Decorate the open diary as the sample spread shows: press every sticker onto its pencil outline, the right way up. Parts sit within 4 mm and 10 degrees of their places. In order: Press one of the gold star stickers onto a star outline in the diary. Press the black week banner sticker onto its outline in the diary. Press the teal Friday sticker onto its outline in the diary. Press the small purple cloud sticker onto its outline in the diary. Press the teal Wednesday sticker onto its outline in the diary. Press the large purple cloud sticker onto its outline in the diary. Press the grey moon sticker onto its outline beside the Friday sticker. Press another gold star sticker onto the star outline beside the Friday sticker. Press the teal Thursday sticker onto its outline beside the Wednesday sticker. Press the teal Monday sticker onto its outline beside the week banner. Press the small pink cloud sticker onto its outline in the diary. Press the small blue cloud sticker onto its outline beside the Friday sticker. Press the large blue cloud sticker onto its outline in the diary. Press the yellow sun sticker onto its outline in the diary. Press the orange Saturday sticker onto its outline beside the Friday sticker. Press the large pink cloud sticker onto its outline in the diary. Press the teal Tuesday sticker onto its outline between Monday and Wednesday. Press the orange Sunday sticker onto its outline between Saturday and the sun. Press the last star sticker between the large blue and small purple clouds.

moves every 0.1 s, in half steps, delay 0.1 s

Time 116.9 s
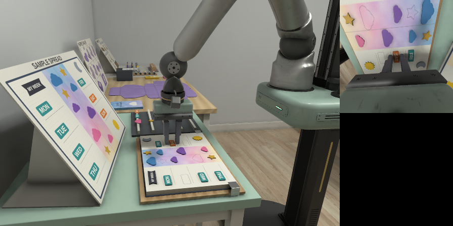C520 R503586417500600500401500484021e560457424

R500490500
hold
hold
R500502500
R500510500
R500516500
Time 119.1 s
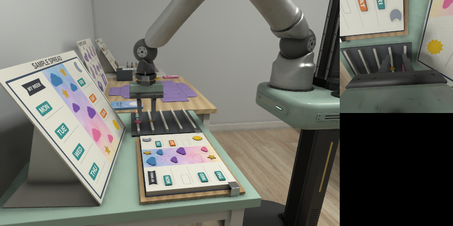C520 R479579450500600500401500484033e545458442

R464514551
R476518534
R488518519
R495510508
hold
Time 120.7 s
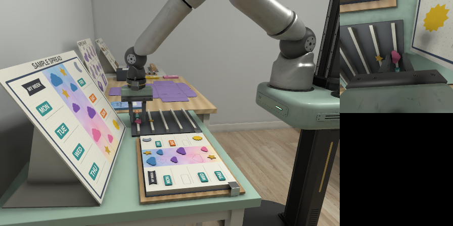C520 R471586463500600500401500484023e537466449

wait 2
R500490500
R502480496
R516472478
R531472455
R545480436
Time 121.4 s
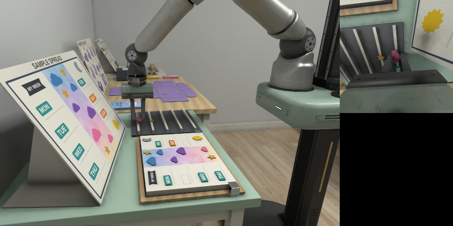C520 R472582461499600500401499484023e539463448

R554488425
R559494420
R559500418
R557502418500500498500
R557500418
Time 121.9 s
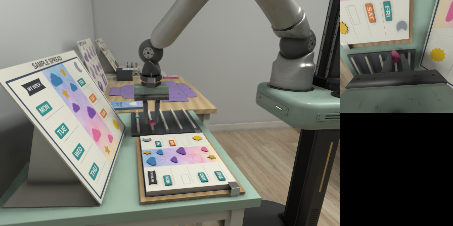C520 R489579438500600500401500484023e553455435

R557498418
R559500418
R559502418
R559500420
R557500420
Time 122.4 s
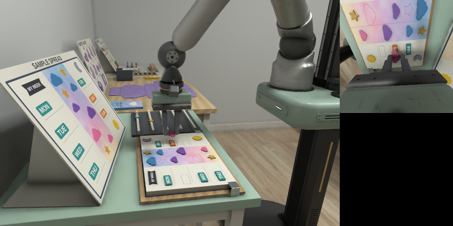C520 R503579418500600500401500484023e563453426

R557502420
R550512431
R540522444
R526524463
R514520481
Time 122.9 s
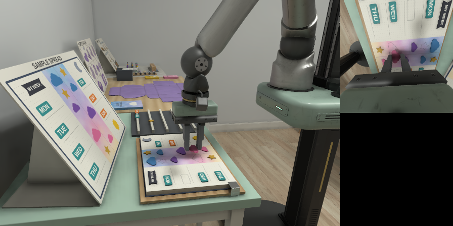C520 R518582397500600500401500484023e573455415

R505512492
hold
R500500500
hold
hold
R500504500
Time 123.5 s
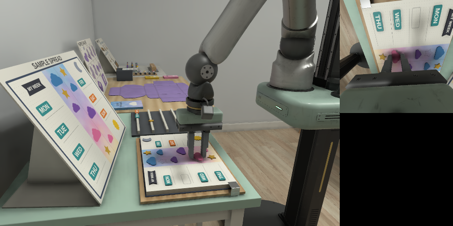C520 R519584395500600500401500484023e573455415

R500510500500500500510
R500508502500500500503
hold
R500500500500500500503
hold
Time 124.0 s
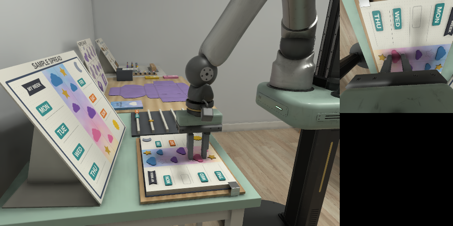C520 R519586395500600500401500484026e572456414

R500494500
R500488500500500500471
R500490500e511496495
Re509500495
hold
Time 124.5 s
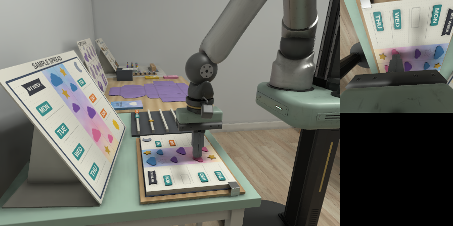C520 R519584395500600500401500484000e574455414

hold
R500508500
R500516500
R500514500
hold
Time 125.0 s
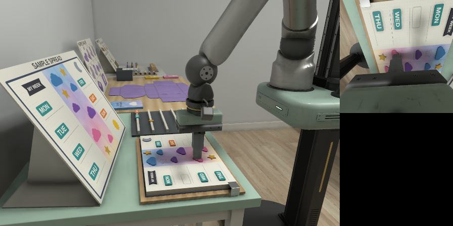C520 R519585395500600500401500484000e573456414

hold
R500496500
R498484504500500500525
R486474523
R471472545
R459480568
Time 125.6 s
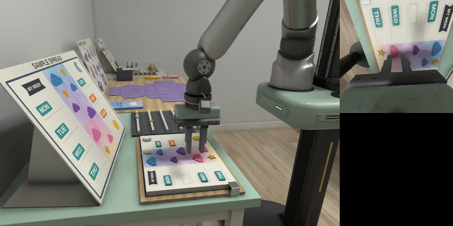C520 R517581399500600500401500484025e574454415

R451488581
R447494587
R446498589
R446500589
R447500587
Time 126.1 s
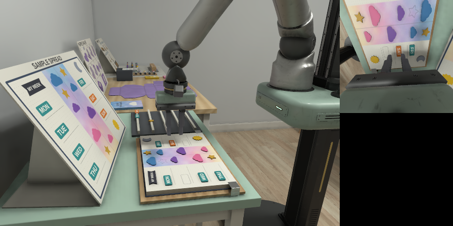C520 R503579422500600500401500484025e563452427

R445500587
R447500587
R447500587
R447500587
R447500587
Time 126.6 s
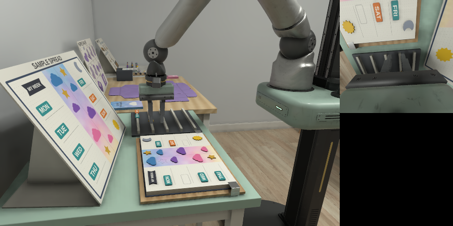C520 R488579446500600500401500484025e551454439

R447498587
R446498589
R449502585
R454508574
R464514559
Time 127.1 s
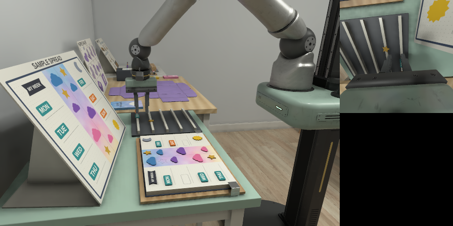C520 R473579470501600500401501484025e540460452

R476516538
R488516521
R495512510
hold
hold
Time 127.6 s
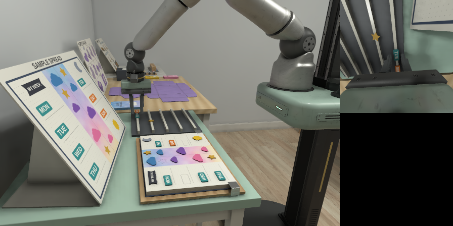C520 R468583477500600500401500484025e535466458

hold
R500510498
R500518498
R500516500
R500508500
hold
